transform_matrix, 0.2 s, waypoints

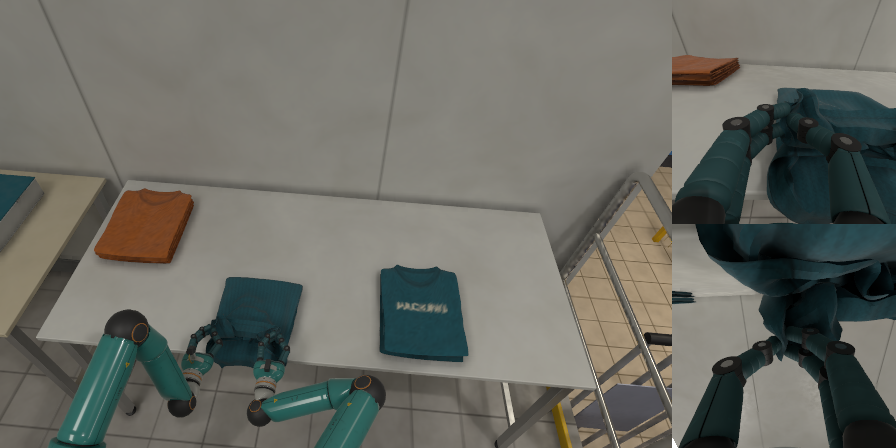R 565 -98 84, 99 2 -13, -3 100 -1, 0, tips 0 -10 146, 12 9 146, -12 6 147. L 564 111 85, 99 0 -13, 0 -100 0, 0, tips 0 12 144, 12 -1 146, -12 -2 145. Base. Camera -55 -301 1332, 67 4 -74, 10 -99 4
right matrix: -0.128 -0.025 0.992 0.565 -0.014 1.000 0.023 -0.098 -0.992 -0.011 -0.128 0.084; gripper: 0.000; thumb: 0.000 -0.010 0.146; index: 0.012 0.009 0.146; middle: -0.012 0.006 0.147
left matrix: 0.130 0.001 0.992 0.564 0.004 -1.000 0.001 0.111 0.992 0.003 -0.130 0.085; gripper: 0.000; thumb: 0.000 0.012 0.144; index: 0.012 -0.001 0.146; middle: -0.012 -0.002 0.145
base: 0.000 0.000 0.000

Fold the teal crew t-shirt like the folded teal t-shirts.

right matrix: -0.128 -0.024 0.992 0.560 -0.014 1.000 0.023 -0.103 -0.992 -0.011 -0.128 0.080; thumb: 0.000 0.021 0.127; index: 0.012 -0.015 0.134; middle: -0.012 -0.019 0.133
left matrix: 0.130 0.001 0.991 0.558 0.004 -1.000 0.000 0.111 0.991 0.003 -0.130 0.081; thumb: 0.000 -0.015 0.128; index: 0.012 0.022 0.132; middle: -0.012 0.018 0.134
